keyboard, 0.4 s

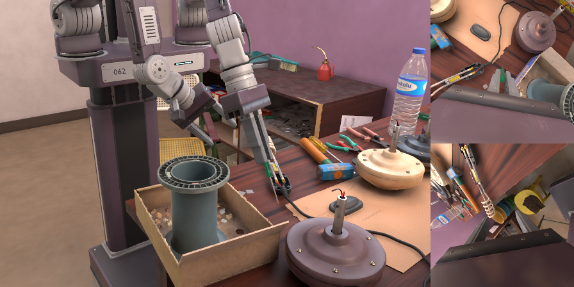R 16 374 931, 61 71 36, -75 66 -2, 70. L 103 340 709, 31 90 -30, -58 -6 -81, 13. Camera 1313, 0 40 92, 100 -1 0

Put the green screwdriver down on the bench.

R> a80 r17 s29 q1 L> a9 f34 w2 k2 e4 l4 x3
